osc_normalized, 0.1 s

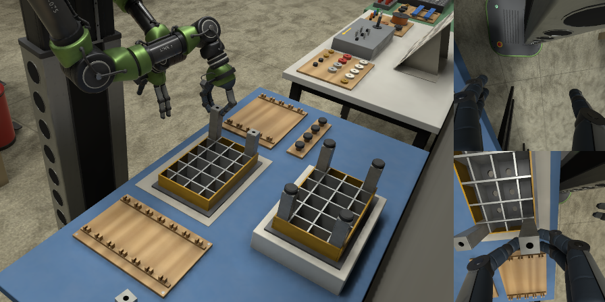R 203 271 155, -3 1 -100, -98 -17 3, 24, tips 0 -20 145, 12 20 146, -12 20 147. L -49 224 78, -10 0 -99, -99 5 10, 126, tips 0 75 145, 12 -74 147, -12 -74 147. Base. Camera 931 -564 822, -50 63 -60, 73 68 9

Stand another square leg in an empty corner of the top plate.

[-0.005, 0.008, -0.038, -0.016, -0.011, 0.000, 0.86, 0.000, 0.000, 0.000, 0.000, 0.000, 0.000, 0.000, 0.000, 0.000, 0.000, 0.000, 0.000, 0.000, 0.000, 0.000, -1.00, 0.000, 0.000, 0.000, 0.000, 0.000, 0.000, 0.000, 0.000, 0.000, 0.000, 0.000, 0.000]
